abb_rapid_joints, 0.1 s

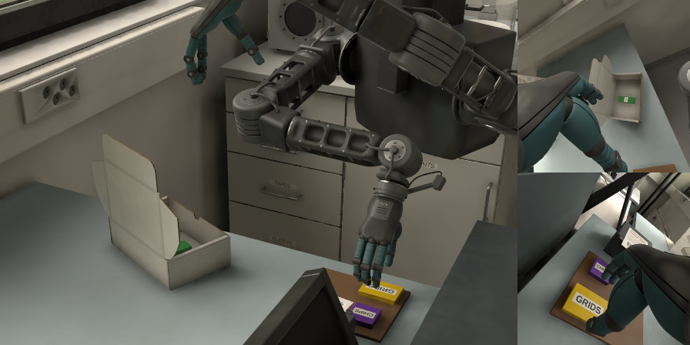R joints 78 -9 -93 99 39 -88 85, 363 233 63, 3 1 -100, 92 39 3, 67, tips 15 6 124, 21 88 125, 4 88 125, -12 88 121. L joints 121 7 -82 58 110 -97 5, 519 -30 434, -20 26 -95, -58 75 33, 96, tips 15 12 123, 21 -106 124, 4 -106 125, -12 -107 122. Torso joints 271. Base. Camera 1294 1048 859, -55 -71 -43, -79 62 -1
T_ROB_R: MoveAbsJ [77.5,-9.2,-92.8,98.6,39.4,-88.0,85.2], vmax, fine, tool0;
T_ROB_R: g_MoveTo 67.1;
T_ROB_R: Set_thumb [15.3,6.0,124.0];
T_ROB_R: Set_index [20.7,87.9,125.0];
T_ROB_R: Set_middle [4.0,88.3,125.3];
T_ROB_R: Set_ring [-12.3,87.9,121.4];
T_ROB_L: MoveAbsJ [120.7,7.1,-82.1,58.1,109.6,-97.0,5.2], vmax, fine, tool0;
T_ROB_L: g_MoveTo 96.0;
T_ROB_L: Set_thumb [15.5,12.1,122.9];
T_ROB_L: Set_index [21.0,-105.8,124.2];
T_ROB_L: Set_middle [4.3,-106.1,125.3];
T_ROB_L: Set_ring [-12.4,-106.9,121.6];
Set_torso [271.3];
Set_base [0.0,0.0,0.0];

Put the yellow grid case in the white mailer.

T_ROB_R: MoveAbsJ [75.0,-9.5,-93.4,98.1,36.7,-87.8,85.1], vmax, fine, tool0;
T_ROB_R: g_MoveTo 66.6;
T_ROB_R: Set_thumb [15.4,6.8,124.2];
T_ROB_R: Set_index [20.7,88.0,125.0];
T_ROB_R: Set_middle [4.1,87.9,124.7];
T_ROB_R: Set_ring [-12.3,87.5,121.4];
T_ROB_L: Set_thumb [15.5,12.2,122.9];
T_ROB_L: Set_index [20.9,-105.8,124.8];
T_ROB_L: Set_middle [4.4,-106.7,125.4];
T_ROB_L: Set_ring [-12.9,-106.4,121.8];
